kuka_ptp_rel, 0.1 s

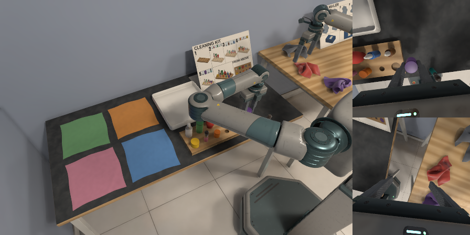R joints 90 67 -73 106 -85 106 -140, 538 -439 1000, 0 0 -100, 0 -100 0, 128. L joints 87 29 -87 125 -92 92 -93, 464 76 892, 1 0 -100, -16 -99 0, 40. Torso joints 641. Base. Camera -34 849 1810, 56 -35 -75, -56 -83 -4

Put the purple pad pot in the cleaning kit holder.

L: PTP_REL {A1 -0.22, A2 2.15, A3 0.09, A4 1.01, A5 -0.13, A6 0.00, A7 -1.15}
L: GRIP(36.4)
